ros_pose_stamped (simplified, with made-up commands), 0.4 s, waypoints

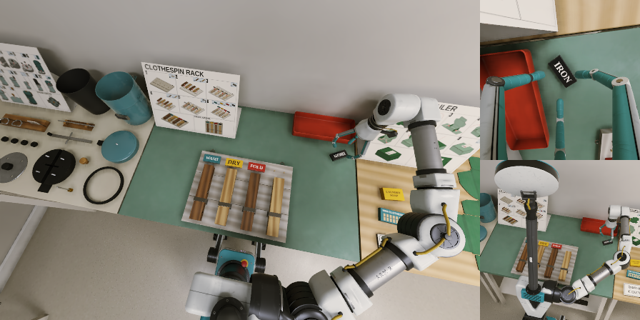R 704 -397 892, 0 0 -100, -80 60 0, 65, tips 0 -39 199, 34 19 199, -34 20 199. Base. Camera 281 2 1634, 35 7 -93, 18 -98 -1
pose: {position: {x: 0.7040, y: -0.3973, z: 0.8917}, orientation: {x: 0.450, y: -0.893, z: 0.002, w: 0.000}}
gripper: {position: 0.0654}
thumb: {thumb_x: 0.0000, thumb_y: -0.0392, thumb_z: 0.1994}
index: {index_x: 0.0340, index_y: 0.0193, index_z: 0.1994}
middle: {middle_x: -0.0337, middle_y: 0.0196, middle_z: 0.1995}
base: {forward: 0.0000, left: 0.0000, turn_left: 0.000}

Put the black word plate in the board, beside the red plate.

pose: {position: {x: 0.7055, y: -0.4007, z: 0.8320}, orientation: {x: 0.489, y: -0.872, z: 0.003, w: -0.003}}
gripper: {position: 0.0655}
thumb: {thumb_x: 0.0000, thumb_y: -0.0390, thumb_z: 0.1992}
index: {index_x: 0.0340, index_y: 0.0196, index_z: 0.1988}
middle: {middle_x: -0.0337, middle_y: 0.0199, middle_z: 0.1989}
base: {forward: 0.0001, left: 0.0001, turn_left: 0.000}
